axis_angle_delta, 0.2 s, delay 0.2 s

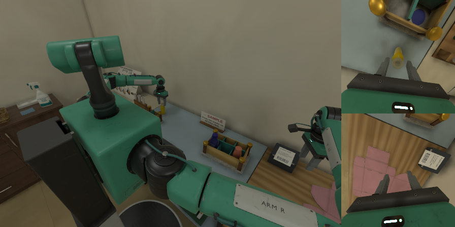R 548 -540 241, 0 0 -100, 87 50 0, 52. L 645 415 105, 0 0 -100, -17 98 0, 49. Base. Camera -91 -458 772, 57 60 -56, 70 -71 -6

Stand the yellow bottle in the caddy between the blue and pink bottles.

right position: 0.0 0.0 0.0
left position: 0.0 0.0 0.0; rotation: 0.33 -0.93 0.14 0.2; gripper: 1.8
base: 0.0 0.0 0.0
